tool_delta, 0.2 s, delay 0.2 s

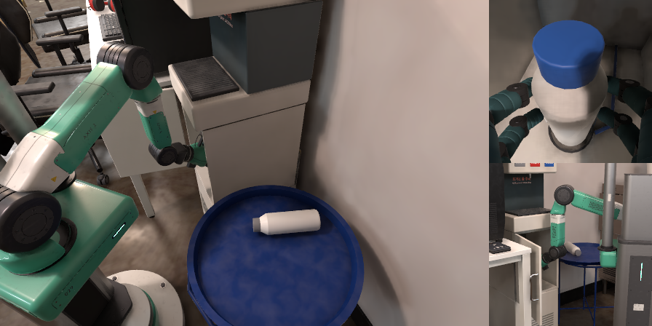R -110 733 819, 66 56 50, 61 -1 -79, 58, tips 19 -37 146, 18 37 146, -18 36 146, -18 -37 147. Camera 850, -2 68 73, 100 2 0

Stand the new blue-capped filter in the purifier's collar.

R476500450500500500541t500480500i500520500m500520500r500480500
